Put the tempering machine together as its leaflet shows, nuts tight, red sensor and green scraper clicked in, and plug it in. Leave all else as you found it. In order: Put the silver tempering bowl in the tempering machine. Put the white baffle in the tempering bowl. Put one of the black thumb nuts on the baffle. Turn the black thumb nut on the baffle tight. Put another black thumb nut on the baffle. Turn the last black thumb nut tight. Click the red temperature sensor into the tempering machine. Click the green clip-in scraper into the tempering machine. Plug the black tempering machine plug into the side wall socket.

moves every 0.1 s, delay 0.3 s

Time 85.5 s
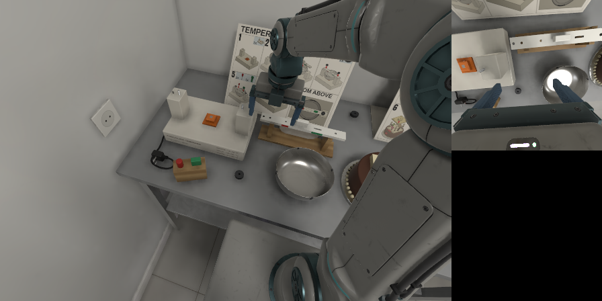C556 R534619357500600499595499469110e547523278

Re500482510
Re500484510
Re500486509
R500500500e500489508
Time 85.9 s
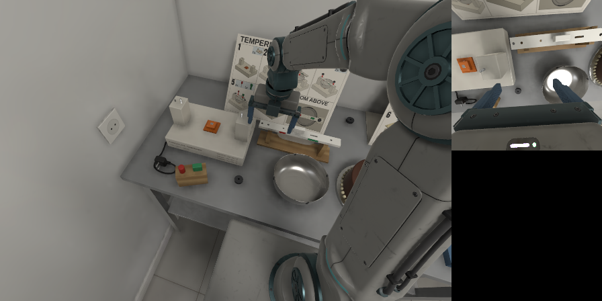C556 R534628357500600499595499469110e547524282

Re500491506
Re500493505
R500499500
Re500496503
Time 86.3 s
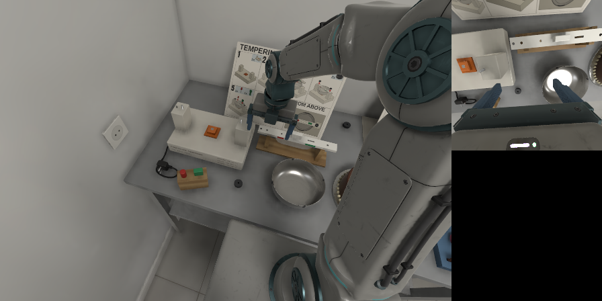C556 R534635357500600499595499469110e547525286

hold
hold
hold
hold
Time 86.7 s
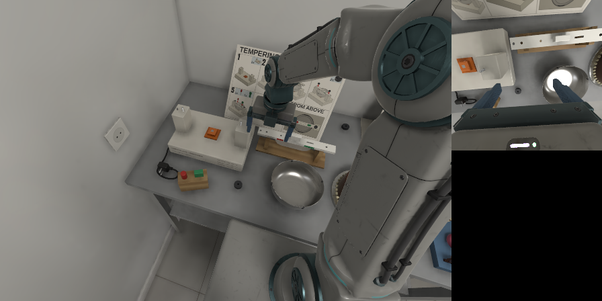C556 R534637357500600499595500469110e547525288

R503502489500501498473
R507506476499501496460
R509511465498501495461
R509516462498502494474
R508520468498502494500
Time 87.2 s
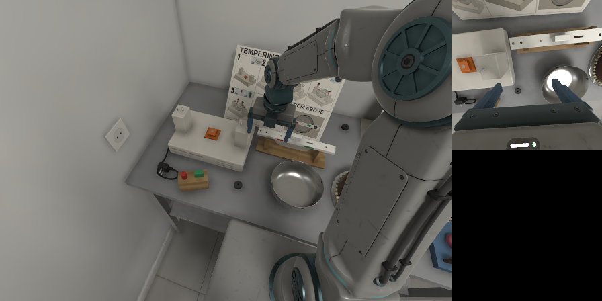C556 R534638355501600499595499469092e547525287

R506521477499501496500
R505518485499500497500
R503513491499500498500
R501506495
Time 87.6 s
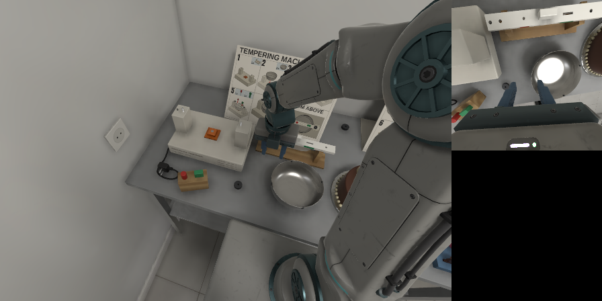C556 R538644341509600497594490467044e546523282

hold
hold
hold
hold
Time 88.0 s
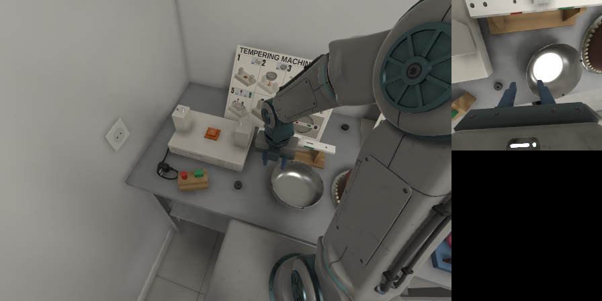C556 R540650336512599496593487467044e545524283

R500510499500500500495
R501520497500500500488
R501526495499500499500
R502526495499500499495
R502523497
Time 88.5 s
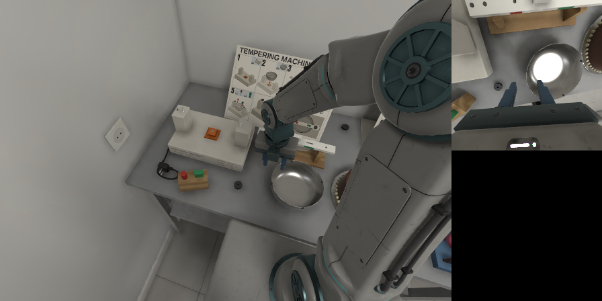C556 R540651336512599496593487467039e545524285

R502519499500500500497
R502515499
R502511499
R501506500
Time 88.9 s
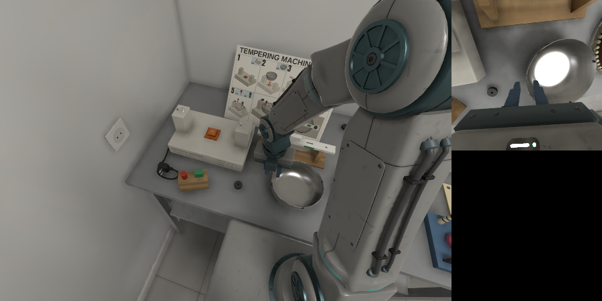C556 R540662334513599495593486467027e543528293

hold
hold
R500499500501500500476
hold
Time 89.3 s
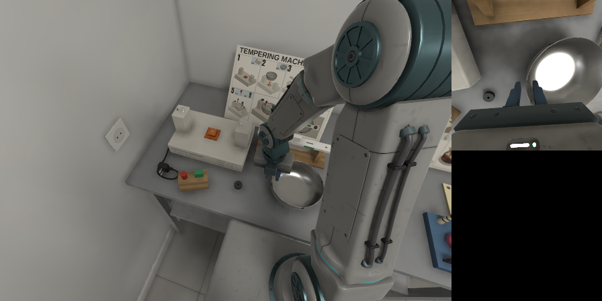C556 R541667334513599495593486467024e542530298

R500500500500500500500
hold
hold
hold
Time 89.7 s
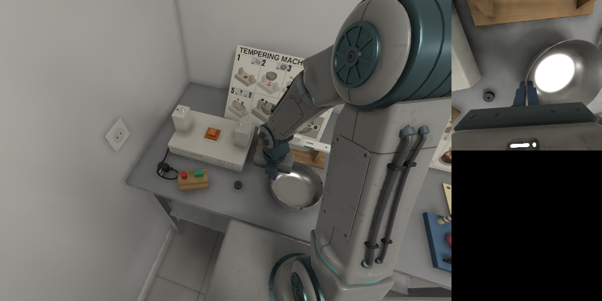C556 R541667334513599496593486467004e542530298

R498488500500499500500
R496474501500498500500
R493460503500494500500
R490451505500490499500
